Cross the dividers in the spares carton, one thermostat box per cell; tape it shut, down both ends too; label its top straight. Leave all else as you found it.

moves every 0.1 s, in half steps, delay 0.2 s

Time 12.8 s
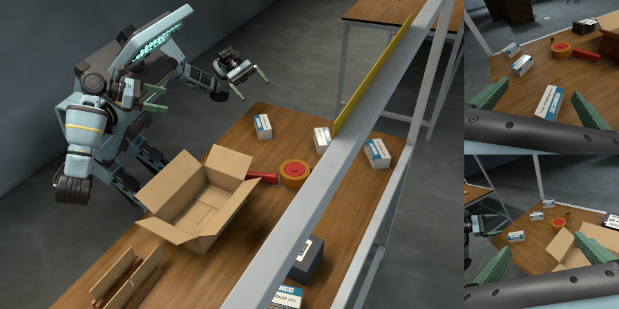C540 R431652499589542515518497402110e364683439 L501697579553541426416535459110e457740658

hold
R500496500 L500496500e501492507
R498486501e501488502 L500484500e503474520
R498472501e502476503 L500470500e504456528
R498460501e501464504 L498460501e504444528
R498450501499500498500e504456505 L498450501499500498500e506438524
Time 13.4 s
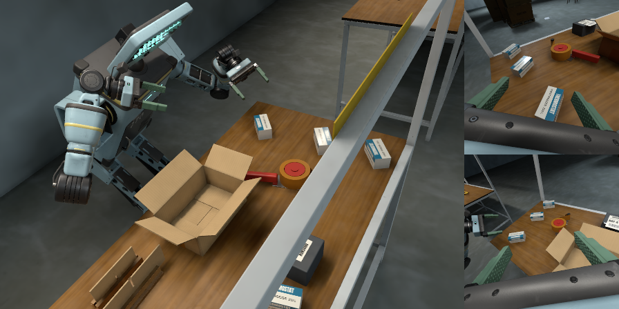C540 R430648499589542515518497402110e364680439 L501694578553541426416535459110e458734661

R500444500e506454505 L500444500e509436518
R500452500e504458505 L500452500e505442514
R500458500e498462504 L500458500e501450512
R500462500e497464502 L500462500e497454510
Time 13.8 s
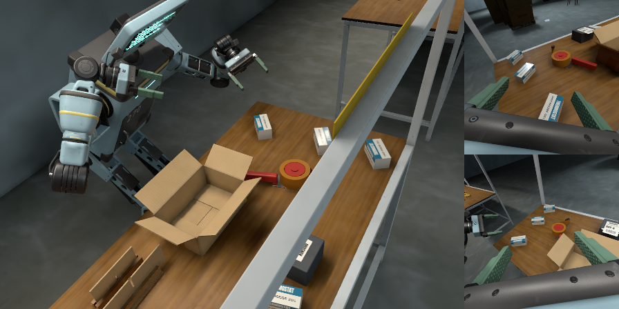C540 R430637499590542515518496402110e365670440 L501682579554540426416536459110e459720665

R498462501e495464504 L500462500e497454510
R498460501e494464502 L500460500e497452510
R500458500e495460504 L500458500e497450510
R500460500e492462503 L500460500e495452509
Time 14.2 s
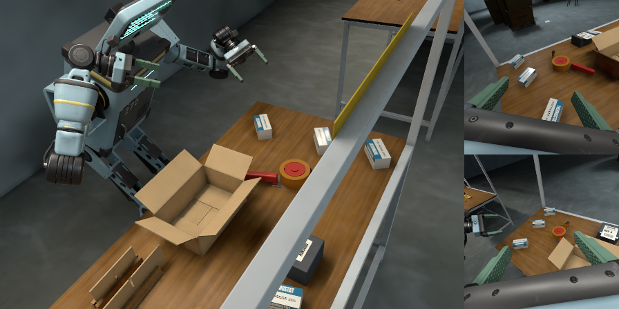C540 R430628499590542515518496402110e364661441 L501673579554540426416536459110e459710667

R500460500e492462503 L500462500e493450511
R500460500e491462505 L500460500e493448513
R502464499e488464504 L501464502e490448513
R502476499e482472503 L500478500e484456515
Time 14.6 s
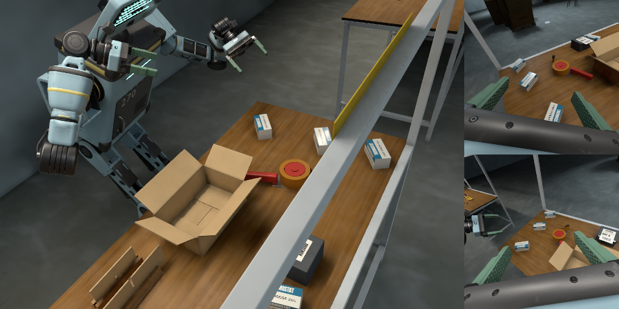C540 R430618499590542515518496402110e363652442 L501664579554540426416536459110e457698670

R503490498501500502500e484484502 L500492500501500502500e485470514
R503500498e494496502 L502502499e492486509
hold
hold
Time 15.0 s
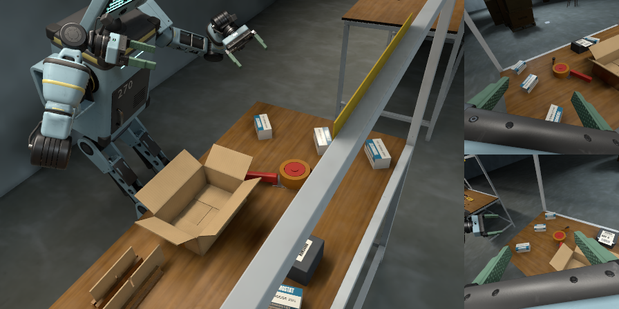C540 R431616499589542515518497402110e360649442 L501662578553541426416535459110e454692673

L500494503
hold
hold
B499497501
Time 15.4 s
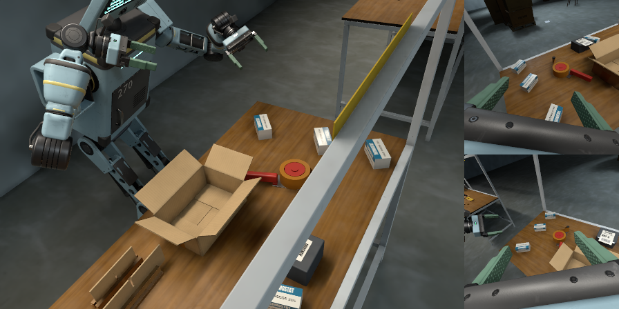C540 R431616499589542515518497402110e360649442 L501662579553541426416535459110e455692673

B498493502
B497490503
B496487504
B495483505
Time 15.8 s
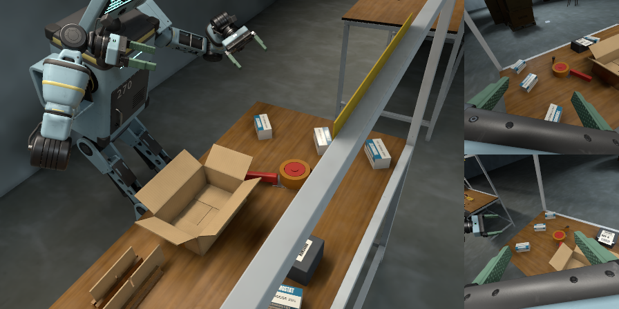C540 R429616497589542516519497402110e359649440 L500662578554541426416535458110e452692671

B494480506
B493477507
B492474508
B491472508
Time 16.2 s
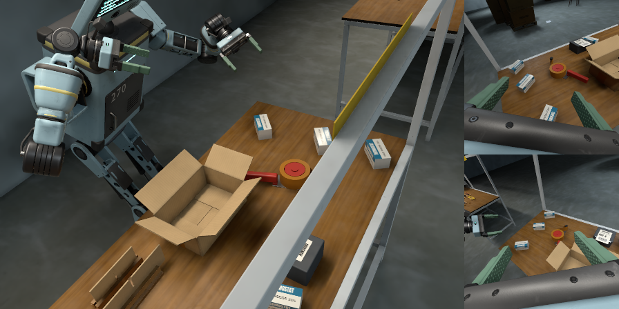C540 R425616492589542517521497402110e356649434 L494662573555541427417535457110e445692666

B491470509
B490468510
B490466510
B489464510
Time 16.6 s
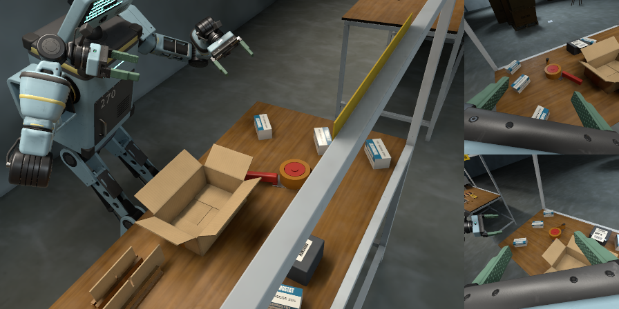C540 R419616483588542520523497403110e352649423 L486662567557541429418535455110e434692658

B489463511
B489462512
B489462512
B489462511
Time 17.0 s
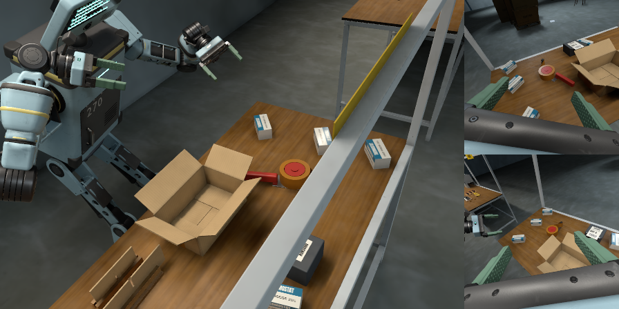C540 R411616472588542523527497404110e346649410 L475661558559541431420535452110e421692647

B488462511
R500500500 B488463511
B489463511
B490464511
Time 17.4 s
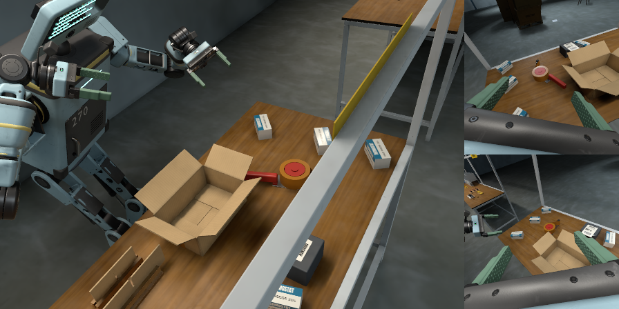C540 R404616460587542526530497405110e341649396 L465661548562541433421535449110e407692636

B490466510
B490468510
B491470509
B492472508
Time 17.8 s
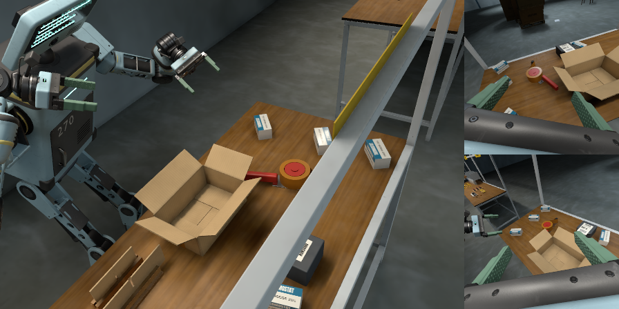C540 R398616450586542529533497406110e337649383 L456661539564541435423535447110e395692625

B492474507
B493477507
L500500500 B494481506
B495484505
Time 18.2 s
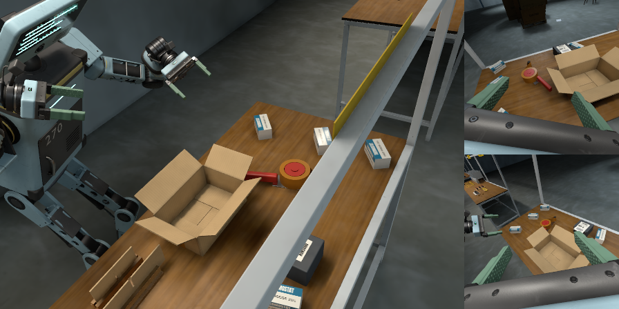C540 R394616441585542531535497406110e334649374 L449661532565541437424535445110e387692617

B496487504
B497490503
B498494502
B499497501
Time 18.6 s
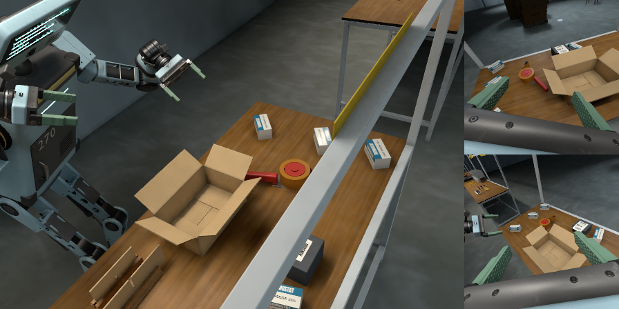C540 R391616437585542532537497407110e333649369 L446661529566541438425535444110e382692612

hold
hold
hold
hold
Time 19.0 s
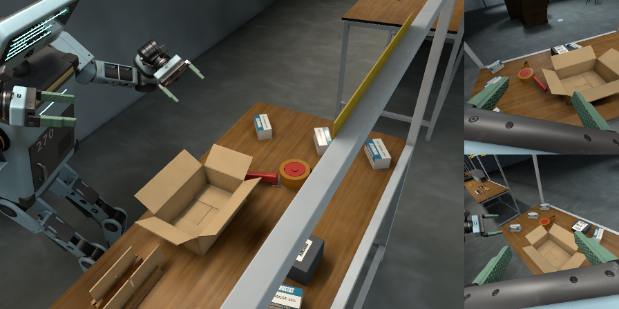C540 R391616437585542532537497407110e333649368 L446661529566541438425535444110e382692612

R505528484496494505460
R510558464493488511460
R516584445490482513460
R517598437488478517460
R519606432486478518460
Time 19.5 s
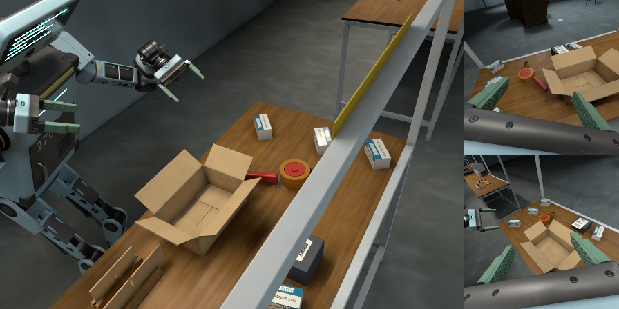C540 R393624432580548536543495410083e323656365 L446661529566541438425535444110e382692612

R520604434486476518473
R520604434486476518500
R519606432485478519500
R517606431483478518500
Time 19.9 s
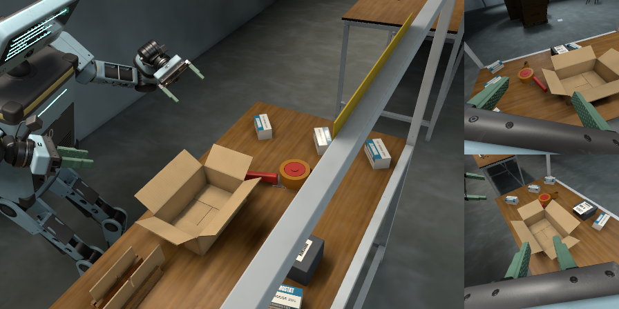C540 R397647417566562543559494419035e309663363 L445661528566541438425535444110e382692612

R517606431485476517500
R519608430485476519500
R519606430485478519500
R520602431485478517500
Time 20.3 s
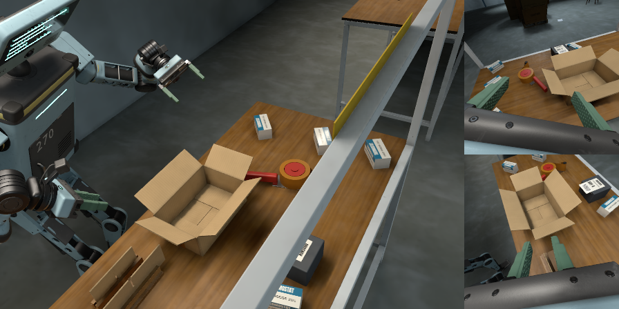C540 R401671402548574546573495432035e309669365 L445661528566541438425535444110e382692612

R518596435485478517500
R512578447488484514500
R509554463490488510500
R505528481
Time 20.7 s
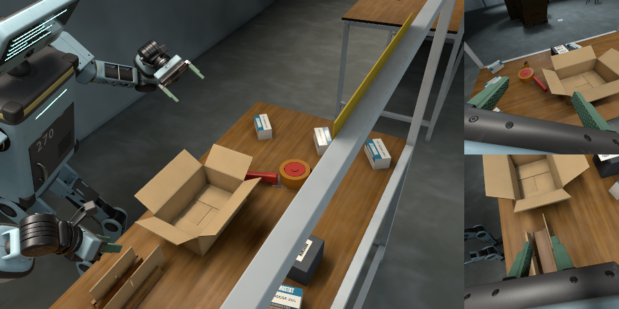C540 R405693387530584545584499446035e317673367 L446661528566541438425535444110e382692612

hold
hold
hold
R499524498
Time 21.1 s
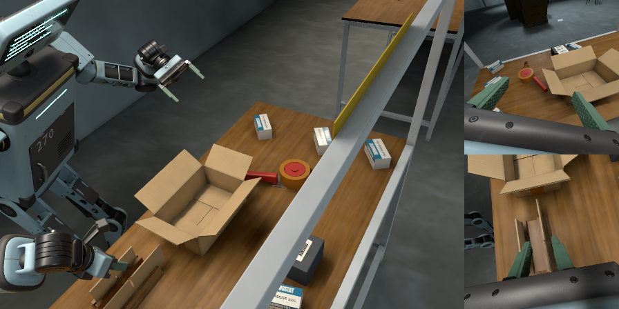C540 R406699384525586543586500449035e319674368 L446661528566541438425535444110e382692612

R498554497
R496578498500502500500
R496586498
R496578498
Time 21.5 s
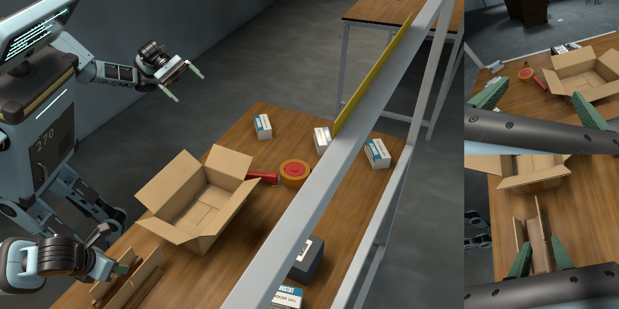C540 R406706383526587543586500449035e316677369 L446661528566541438425535444110e382692612

R499562498
R500548500
R500538500
R500522500
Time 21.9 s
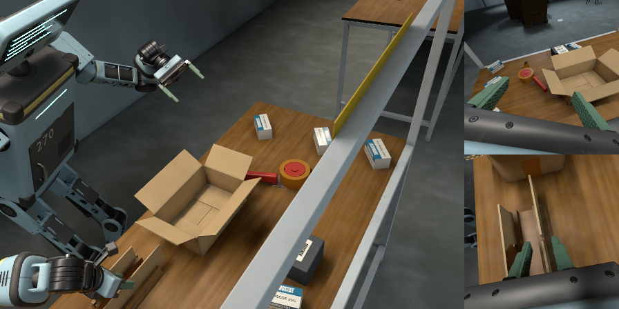C540 R405722383526587543586500448035e315682370 L446661528566541438425535444110e382692612

hold
hold
R498500501500500500465
hold
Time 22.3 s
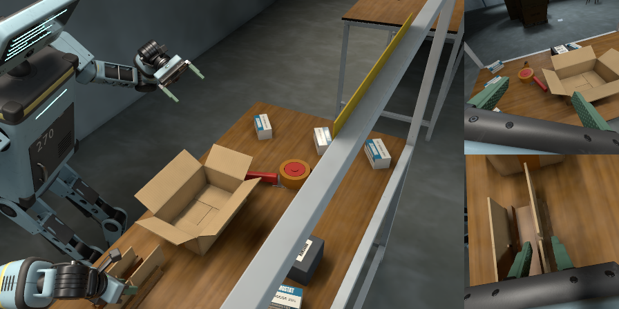C540 R405726383526587543586500448035e315683371 L446661528566541438425535444110e382692612

hold
hold
hold
hold
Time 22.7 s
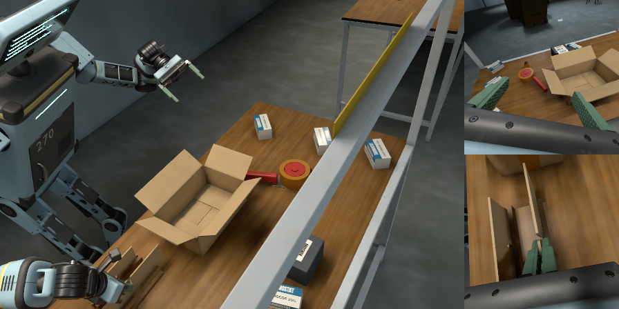C540 R405726383526587543586500448004e314683371 L446661528566541438425535444110e382692612

R492472486
R484442472
R481418469
R483408475
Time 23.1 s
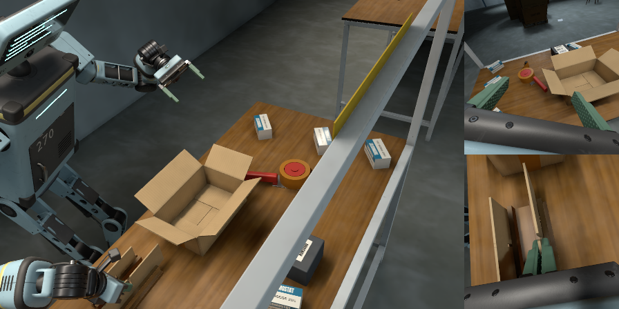C540 R404722381526587543586500448003e313679369 L446662528566541438425535444110e382692612

R492394486
R500388497
R510390513
R520404532
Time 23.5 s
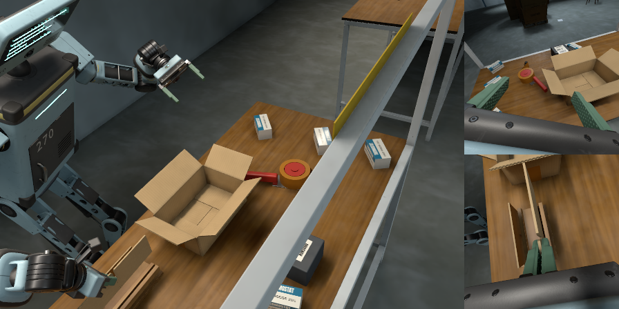C540 R401700376526587543585500448003e314671366 L446661528566541438425535444110e382692612

R543444565500502500500
R565484597e575522528
R573504610
R573506610
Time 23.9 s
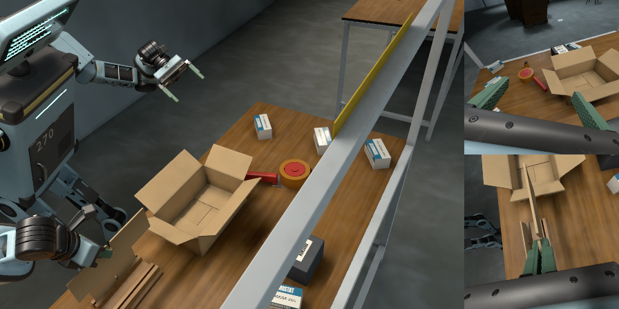C540 R406684384526587543585500448003e322669367 L445661528566541438425535444110e382692612

R572506609
R572506609
R572506609
R572506609500502500500
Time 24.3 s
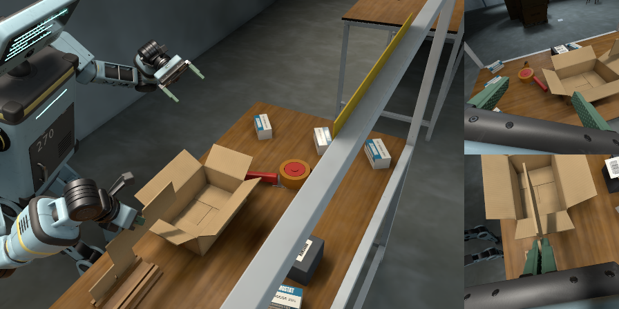C540 R424685412526587543585500448003e344674380 L446661528566541438425535444110e382692612

R572506609
R572508609
R566516601500502497500
R559530589
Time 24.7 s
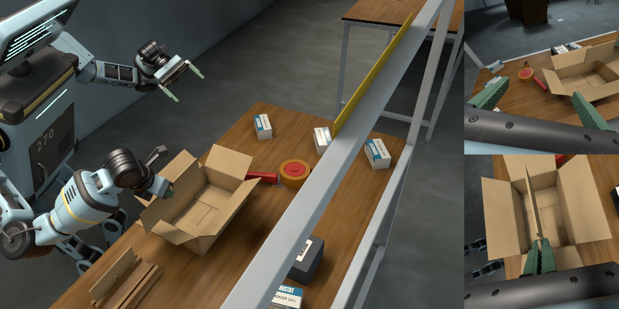C540 R439687436526587542585501447003e361673395 L446661528566541438425535444110e382692612

R536548553
R513554517e499530518
R500536497
R498514497
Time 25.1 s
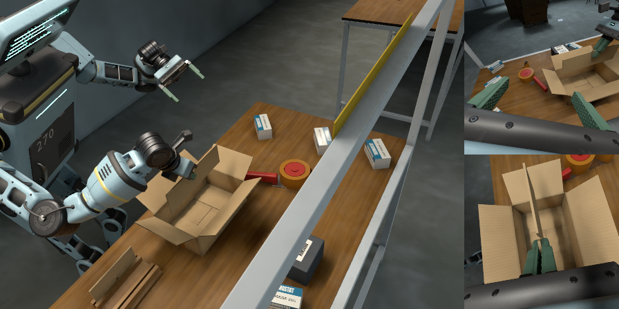C540 R450695452527587542584500446003e367676405 L446662529566541438425535444110e382692612

hold
hold
R499518498
R498538497
